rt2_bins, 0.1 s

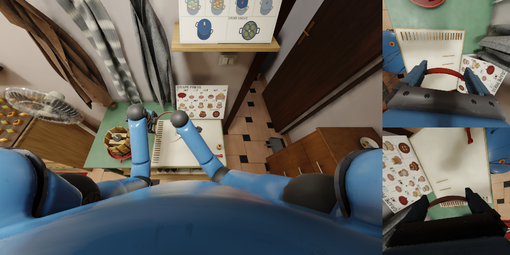R 457 34 330, 30 -6 -95, -94 16 -31, 89. L 488 225 333, 31 -3 -95, 94 -16 31, 89. Base. Head 0 61. Camera 97 -2 990, 49 0 -87, 0 -100 0

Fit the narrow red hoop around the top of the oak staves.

0 128 128 128 128 128 128 16 128 128 128 128 128 128 16 128 147 128 128 128
